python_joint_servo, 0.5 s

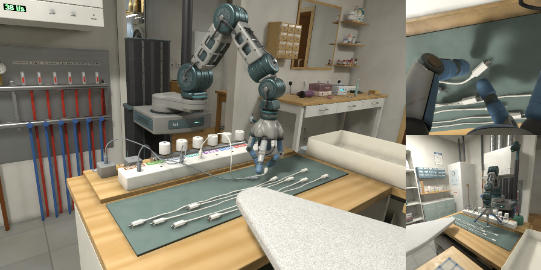R joints -17 0 29 118 0 33 -20, 547 147 827, 0 0 -100, 80 60 0, 21, tips 0 -20 158, 124 0 138, 0 20 157, -124 0 138. Torso joints 587. Base. Camera 1179 -541 1180, -80 53 -28, 54 84 4
arm.servo_j([-0.298, 0.006, 0.506, 2.066, 0.003, 0.572, -0.351])
arm.gripper.move(0.021)
arm.move_thumb(0.000, -0.020, 0.158)
arm.move_index(0.124, 0.000, 0.138)
arm.move_middle(0.000, 0.020, 0.157)
arm.move_ring(-0.124, 0.000, 0.138)
torso.move(0.587)
base.move(0.000, 0.000, 0.000)

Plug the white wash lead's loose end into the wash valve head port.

arm.servo_j([-0.299, -0.005, 0.606, 2.007, 0.003, 0.530, -0.374])
arm.move_thumb(0.000, -0.020, 0.157)
arm.move_ring(-0.123, 0.000, 0.139)
